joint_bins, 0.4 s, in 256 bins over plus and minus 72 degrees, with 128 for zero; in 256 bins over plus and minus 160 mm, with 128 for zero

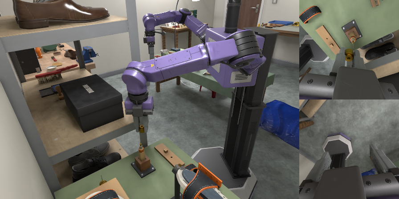R joints 141 60 51 111 80 108 -172, 454 -281 1076, 0 0 -100, 0 -100 0, 94. L joints 135 50 28 76 -29 -91 112, 555 445 1007, -1 0 -100, 98 -20 -1, 21. Torso joints 745. Base. Camera 547 1048 1454, -4 -88 -48, -100 8 -6

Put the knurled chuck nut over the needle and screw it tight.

128 128 128 127 128 128 128 255 130 123 120 127 134 133 164 0 128 128 128 128
